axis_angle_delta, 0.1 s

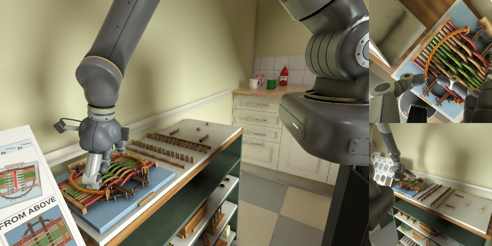R 633 117 98, 22 -2 -98, 26 -96 8, 25, tips 0 -25 158, 30 124 157, 0 23 161, -30 122 159. Base. Camera 309 518 390, 20 -93 -31, -98 -20 -4

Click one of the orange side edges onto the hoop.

position: 0.1 -1.2 0.1; rotation: 0.01 0.32 0.95 4.1; gripper: 6.7; thumb: 0.0 -2.3 1.3; index: 0.0 0.0 0.0; middle: 0.0 2.5 1.6; ring: 0.0 0.3 -0.3
base: 0.0 0.0 0.0
